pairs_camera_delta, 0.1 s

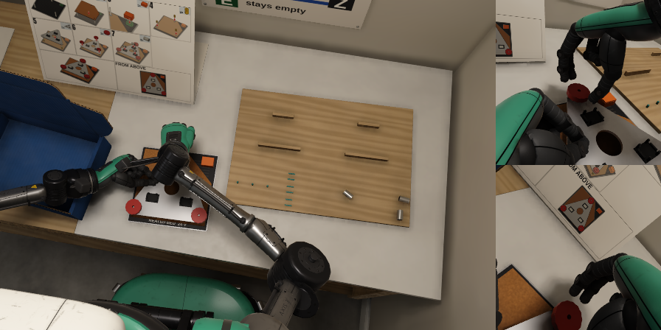R -177 -37 1152, 2 31 95, -9 -95 31, 42, tips 15 18 125, 24 75 125, 6 75 125, -10 40 65, -21 39 59. L -237 44 1145, 74 45 50, -35 89 -28, 0, tips 16 -50 122, 17 -56 127, 6 -45 63, -10 -43 56, -22 -42 51. Base. Camera 1146, 0 -31 -95

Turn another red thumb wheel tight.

R: position x=+0 y=-1 z=+1 rotation rx=-0.1 ry=-8.9 rz=-26.0 thumb thumb_x=+0 thumb_y=+0 thumb_z=+0 ring ring_x=+0 ring_y=+0 ring_z=+0 little little_x=+0 little_y=+0 little_z=+0 | L: position x=-2 y=+5 z=+11 rotation rx=-0.6 ry=-1.0 rz=+0.2 thumb thumb_x=+5 thumb_y=-34 thumb_z=-22 index index_x=+9 index_y=+47 index_z=-31 middle middle_x=+0 middle_y=+0 middle_z=+0 ring ring_x=+0 ring_y=+0 ring_z=+0 little little_x=+0 little_y=+0 little_z=+0 | base forward=+0 left=+0 turn_left=+0.0
